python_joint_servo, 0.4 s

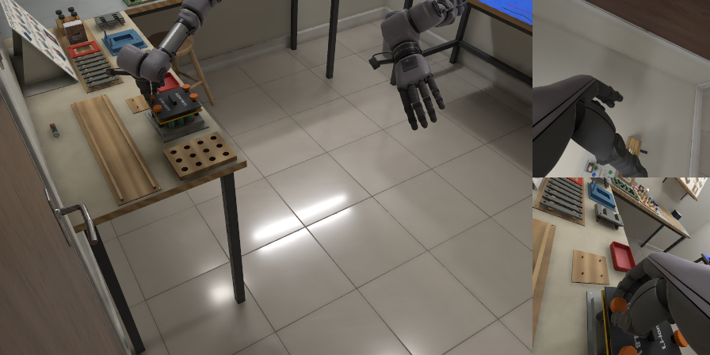R joints 12 18 56 3 -104 155, 310 -498 899, 0 0 -100, -96 -26 0, 18, tips 11 30 123, 22 63 125, 5 64 125, -12 43 55, -28 40 50. L joints -10 20 122 159 57 -169, 480 331 1119, 34 53 -78, -92 2 -39, 96, tips 15 12 123, 26 -105 124, 5 -106 125, -16 -106 122, -40 -102 103. Torso joints 699. Base. Camera 1427 305 1778, -68 -25 -69, -32 95 -2
right.servo_j([0.213, 0.322, 0.983, 0.058, -1.815, 2.702])
right.gripper.move(0.018)
right.move_thumb(0.011, 0.030, 0.123)
right.move_index(0.022, 0.063, 0.125)
right.move_middle(0.005, 0.064, 0.125)
right.move_ring(-0.012, 0.043, 0.055)
right.move_little(-0.028, 0.040, 0.050)
left.servo_j([-0.174, 0.346, 2.131, 2.769, 0.987, -2.956])
left.gripper.move(0.096)
left.move_thumb(0.015, 0.012, 0.123)
left.move_index(0.026, -0.105, 0.124)
left.move_middle(0.005, -0.106, 0.125)
left.move_ring(-0.016, -0.106, 0.122)
left.move_little(-0.040, -0.102, 0.103)
torso.move(0.699)
base.move(0.000, 0.000, 0.000)

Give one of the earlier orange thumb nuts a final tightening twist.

right.servo_j([0.212, 0.321, 0.987, 0.064, -1.819, 2.707])
right.gripper.move(0.023)
right.move_thumb(0.011, 0.026, 0.124)
right.move_index(0.022, 0.066, 0.125)
right.move_middle(0.005, 0.067, 0.126)
right.move_ring(-0.012, 0.043, 0.056)
left.servo_j([-0.174, 0.347, 2.131, 2.770, 0.987, -2.955])
